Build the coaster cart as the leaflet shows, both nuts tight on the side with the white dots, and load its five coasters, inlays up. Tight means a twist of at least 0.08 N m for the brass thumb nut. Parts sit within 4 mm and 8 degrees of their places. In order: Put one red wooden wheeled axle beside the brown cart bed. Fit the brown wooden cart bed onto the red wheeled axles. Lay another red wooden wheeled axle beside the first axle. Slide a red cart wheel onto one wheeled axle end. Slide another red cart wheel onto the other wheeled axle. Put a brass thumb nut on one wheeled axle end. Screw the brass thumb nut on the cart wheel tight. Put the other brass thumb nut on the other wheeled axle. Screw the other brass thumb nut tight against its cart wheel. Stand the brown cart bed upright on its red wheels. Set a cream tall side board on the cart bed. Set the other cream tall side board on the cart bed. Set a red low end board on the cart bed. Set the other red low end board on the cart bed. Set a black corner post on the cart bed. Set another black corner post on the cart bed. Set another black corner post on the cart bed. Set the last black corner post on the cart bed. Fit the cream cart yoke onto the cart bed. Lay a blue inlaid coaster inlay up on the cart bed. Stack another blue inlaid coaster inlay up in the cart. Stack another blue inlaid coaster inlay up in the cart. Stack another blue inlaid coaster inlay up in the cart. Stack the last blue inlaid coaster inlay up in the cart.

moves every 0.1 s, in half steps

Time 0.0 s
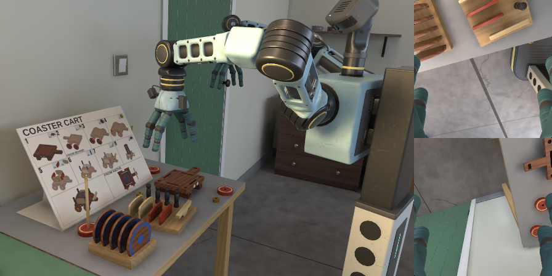C517 R521545587500600500433500426112t519434631i519566631m481566631r481434631e596506589 L482568467500600500567500574112t519566631i519434631m481434631r481566631e540506418

R504500501 L503498499
B501501503
B503503511
B507505522
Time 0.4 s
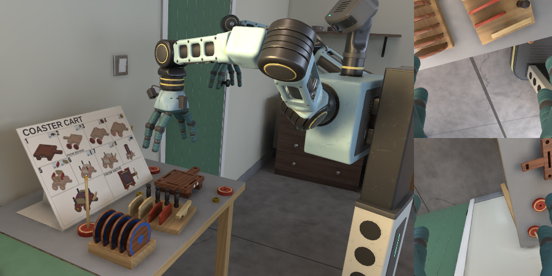C517 R519545585500600500435500424112t519434631i519566631m481566631r481434631e595507589 L482568464500600500565500576112t519566631i519434631m481434631r481566631e541506417

B511508534
B514511544
L500500500 B516513554
B518515562
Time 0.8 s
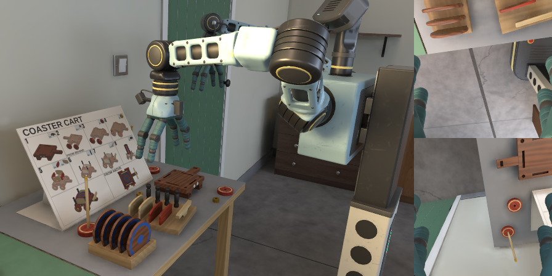C517 R503545573500600500444500417112t519434631i519566631m481566631r481434631e577507586 L480568449500600500556500583112t519566631i519434631m481434631r481566631e545506408

B520517569
B522519574
R503498499 B523520578
B523521580
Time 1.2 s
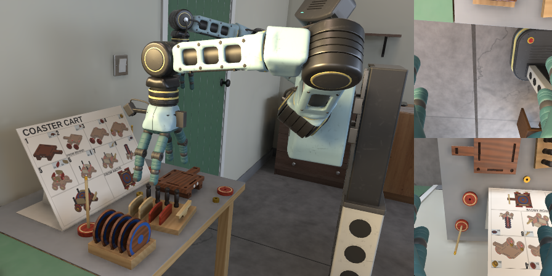C517 R475545542500600500466500406112t519434631i519566631m481566631r481434631e548507574 L483568416500600500534500594112t519566631i519434631m481434631r481566631e555506394

B523521580
B523520578
B522519576
B521518571
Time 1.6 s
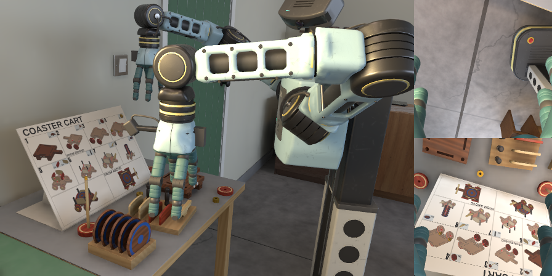C517 R457545507500600500488500401112t519434631i519566631m481566631r481434631e520506555 L494568386500600500512500599112t519566631i519434631m481434631r481566631e569506381

B519516565
B517514558
B515512549
B512509539
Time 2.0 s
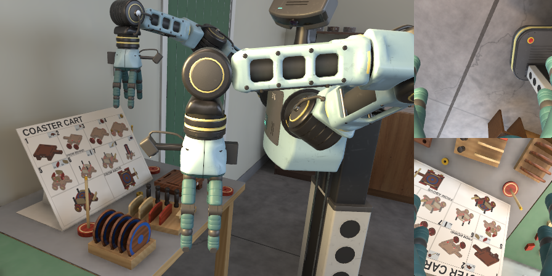C517 R450545481500600500505500400112t519434631i519566631m481566631r481434631e503506537 L506568367500600500495500600112t519566631i519434631m481434631r481566631e581506375

B508507528
B505504517
hold
hold
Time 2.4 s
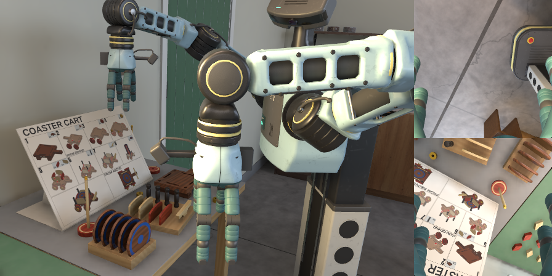C517 R448545474500600500509500400112t519434631i519566631m481566631r481434631e498506531 L509568363500600500491500600112t519566631i519434631m481434631r481566631e585506373

hold
hold
hold
hold
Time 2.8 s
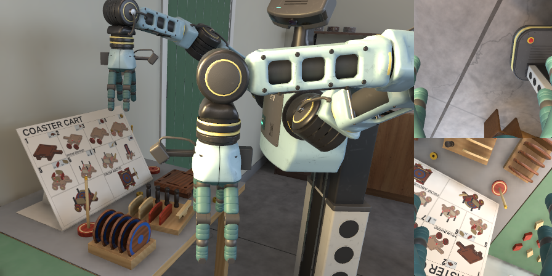C517 R448545474500600500509500400112t519434631i519566631m481566631r481434631e498507531 L509568363500600500491500600112t519566631i519434631m481434631r481566631e585506373

hold
hold
R500488529
R494480556500502500500
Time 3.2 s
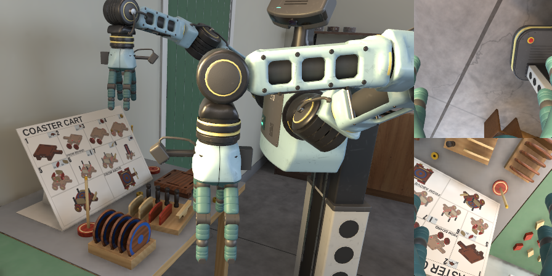C517 R448544476500600500509500400112t519434631i519566631m481566631r481434631e498506531 L509568363500600500491500600112t519566631i519434631m481434631r481566631e585506373

R488482590500504500500
R482490613500508500500
R481498626500510500500
R481504629500510500500t500504500i500496500m500496500r500504500
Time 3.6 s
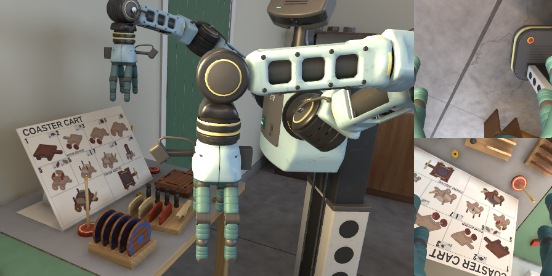C517 R445543495500600500504500400112t519434631i519566631m481566631r481434631e497504546 L509568363500600500491500600112t519566631i519434631m481434631r481566631e585506373

R483508630500508500500t500508503i500487504m500487504r500513504
R483512630501508498500t500504500i500496500m500496500r500504500
R481514629501508498500t500503499i500497499m500497499r500503499
R481516629501508498500t500506498i500495498m500495498r500505498
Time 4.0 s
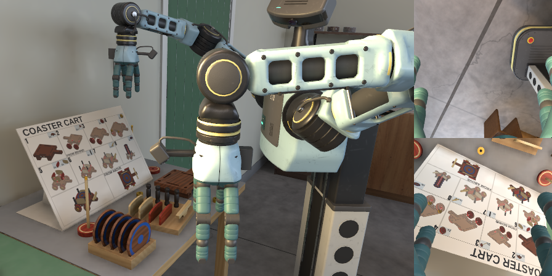C517 R441545517500600499499499400102t519441632i519559632m481559632r481441632e499505563 L509568363500600500491500600112t519566631i519434631m481434631r481566631e585506373

R481520629502508501500t500510499i500491499m500491499r500509499
R481522629502508501500t500507502i500490502m500490502r500510502
R482526628502510501500t500503500i500498500m500498500r500502500
R482528628501510498500t500510499i500492499m500492499r500508499e519518551
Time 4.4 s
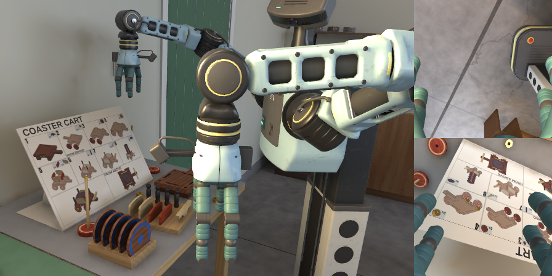C517 R437549539500600500494500400085t519449632i519550632m481550632r481450632e502509575 L509568363500600500491500600112t519566631i519434631m481434631r481566631e585506373

R481530626500508500500t500508499i500493499m500493499r500507499
R481532626500508500500t500510499i500491499m500491499r500509499
R482538625502508501500t500511500i500489499m500489499r500511499
R482542620502508501500t500512500i500489500m500489500r500511500
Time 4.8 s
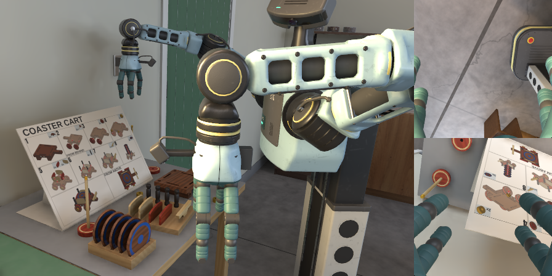C517 R434555561500600499489499401060t519463631i519539631m481539631r481461631e505513583 L509568363500600500491500600112t519566631i519434631m481434631r481566631e585506373

R483550619502510501500t500512500i500488500m500488500r500512500
R483556616502510501500t500509500i500488500m500488500r500512500
R483566612502510501500t500505500i500489500m500489500r500511500
R485574603502508501500t500505500i500495500m500495500r500505500
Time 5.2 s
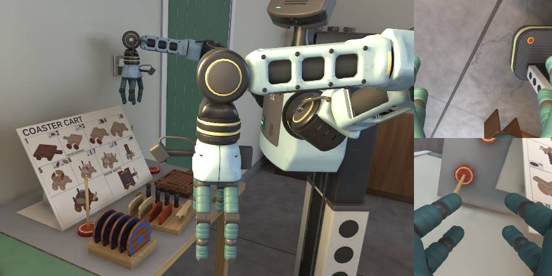C517 R431564578500600499485499401039t519473631i519528631m481528631r481472631e506519588 L509568363500600500491500600112t519566631i519434631m481434631r481566631e585506373

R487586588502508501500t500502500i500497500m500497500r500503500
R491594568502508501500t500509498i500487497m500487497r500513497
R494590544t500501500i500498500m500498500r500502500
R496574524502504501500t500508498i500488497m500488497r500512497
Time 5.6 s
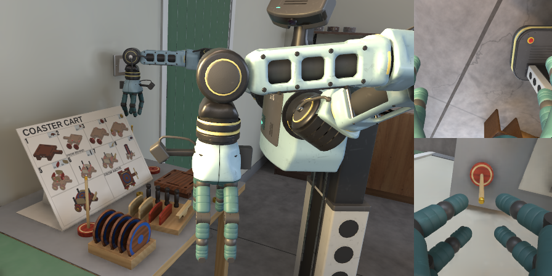C517 R429581592501600499480500402025t519479630i519520630m481520630r481480630e505526590 L509568364500600500491500600112t519566631i519434631m481434631r481566631e585506373

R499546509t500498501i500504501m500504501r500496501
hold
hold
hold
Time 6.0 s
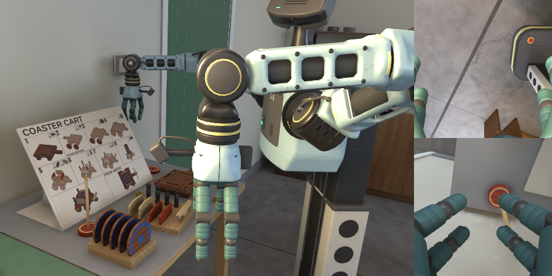C517 R428585592500600500479500402029t519478631i519522631m481522631r481478631e505528591 L509568363500600500491500600112t519566631i519434631m481434631r481566631e585506373

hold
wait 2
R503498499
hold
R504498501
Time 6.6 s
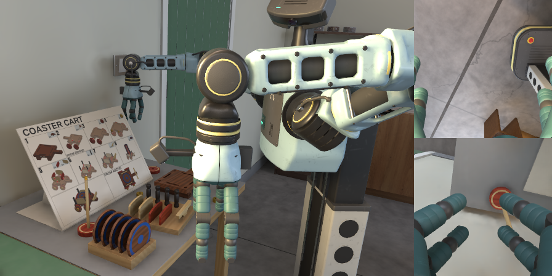C517 R428585592500600500479500402029t519477631i519523631m481523631r481477631e505528591 L509568363500600500491500600112t519566631i519434631m481434631r481566631e585506373

hold
hold
hold
R509470504500502500500
R518440509
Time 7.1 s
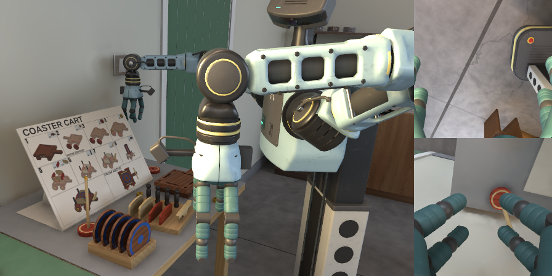C517 R429584592500600500479500402030t519477631i519523631m481523631r481477631e505528591 L509568363500600500491500600112t519566631i519434631m481434631r481566631e585506373

R529408517500504500500e525462509
R539392524500506500500
R548384529500506500500
R552382534500508500500
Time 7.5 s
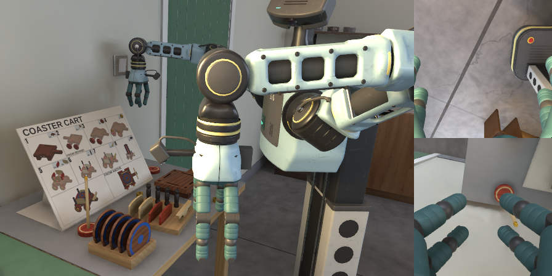C517 R434567596499600500476500403030t519477631i519523631m481523631r481477631e511521594 L509568363500600500491500600112t519566631i519434631m481434631r481566631e585506373

R553386535
R553394535501506498500
R548416529501506498500
R541442525
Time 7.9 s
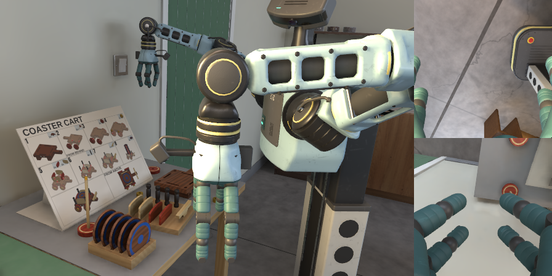C517 R443549602499600500473500404030t519477631i519523631m481523631r481477631e516516596 L509568363500600500491500600112t519566631i519434631m481434631r481566631e585506373

R528470516499504497500
hold
hold
hold
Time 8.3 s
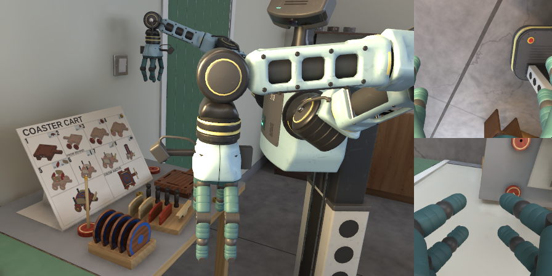C517 R446545604500600500471500404030t519477631i519523631m481523631r481477631e518515597 L509568364500600500491500600112t519566631i519434631m481434631r481566631e585506373

hold
B501501500
B507507500
B517517499
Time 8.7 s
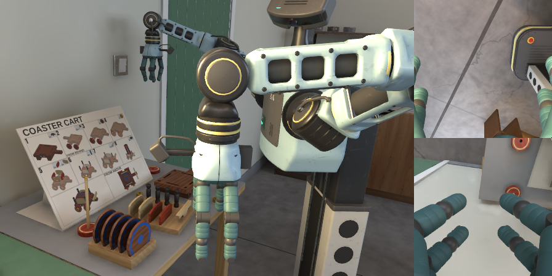C517 R446545604500600500471500404030t519477631i519523631m481523631r481477631e517515596 L509567363500600500491500600112t519566631i519434631m481434631r481566631e584506372

B527528498
B533535498
B534536498
B530531499
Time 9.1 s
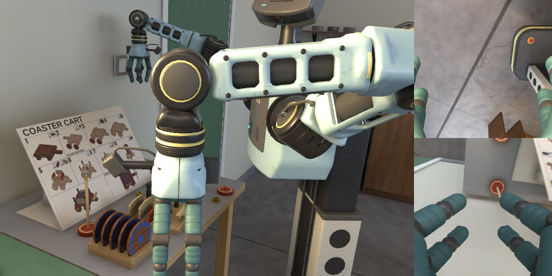C517 R433545588500600500471500404030t519477631i519523631m481523631r481477631e506515582 L495568348500600500492500600112t519566631i519434631m481434631r481566631e572506357

B520521499
B508509500
hold
hold
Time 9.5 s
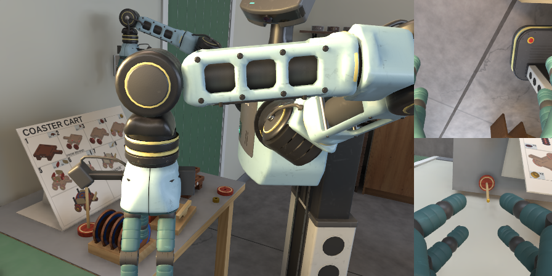C517 R429545582500600500470500404030t519477631i519523631m481523631r481477631e502516576 L491568342500600500492500600112t519566631i519434631m481434631r481566631e568506352

hold
hold
hold
hold
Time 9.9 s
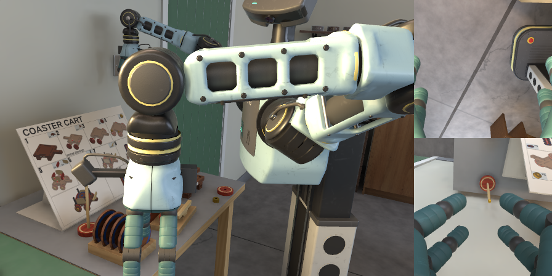C517 R429545583500600500470500404030t519477631i519523631m481523631r481477631e501515576 L491568342500600500492500600112t519566631i519434631m481434631r481566631e567506351

hold
hold
hold
hold
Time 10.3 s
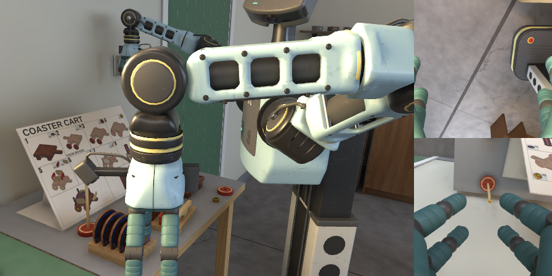C517 R430545584500600500470500404030t519477631i519523631m481523631r481477631e501515576 L491568343500600500492500600112t519566631i519434631m481434631r481566631e567506351

hold
R500502500
R494516501501496503500
R486536503503490507500
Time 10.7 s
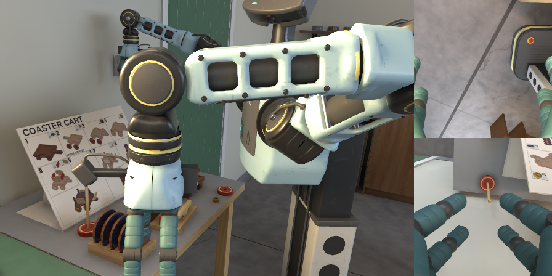C517 R429546583500600500471500404030t519477631i519523631m481523631r481477631e501516576 L491568343500600500492500600112t519566631i519434631m481434631r481566631e567506351

R476568503503484509500
R472596503503482514500
R469614503503480514500
R472620503502478516500
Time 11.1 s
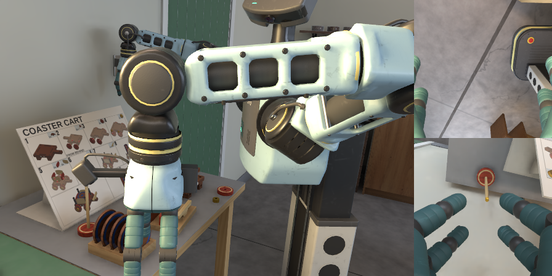C517 R425558584495600501479500402030t519477631i519523631m481523631r481477631e502521579 L491568343500600500492500600112t519566631i519434631m481434631r481566631e567506351

R474618502502478516500
R477612502502478516500
R482596502501482513500
R489576502501488510500
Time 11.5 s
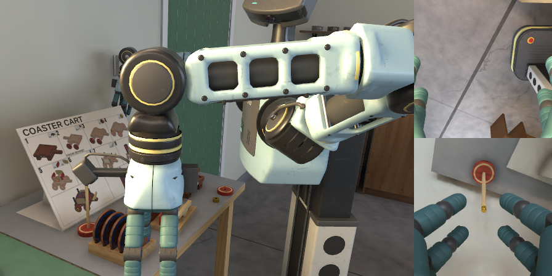C517 R419578584487599501492500400030t519477631i519523631m481523631r481477631e503529582 L491568343500600500492500600112t519566631i519434631m481434631r481566631e567506351

R496546502500492507500
hold
hold
hold
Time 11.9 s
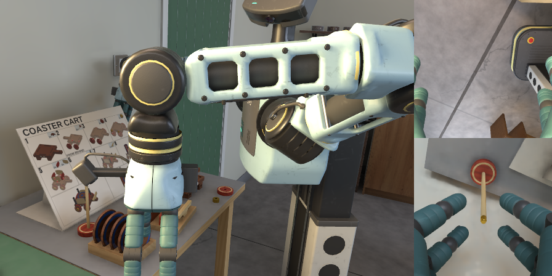C517 R418586584483599501497500400030t519477631i519523631m481523631r481477631e504531583 L491568343500600500492500600112t519566631i519434631m481434631r481566631e567506351

R494522498
R487548498
R487564498
R493562500
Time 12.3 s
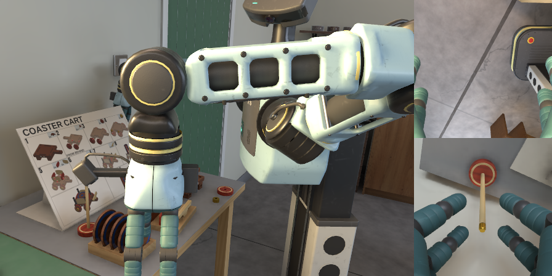C517 R417591584483599501497500400030t519477631i519523631m481523631r481477631e502532582 L491568343500600500492500600112t519566631i519434631m481434631r481566631e567506351

R500542500
R503522499
hold
hold
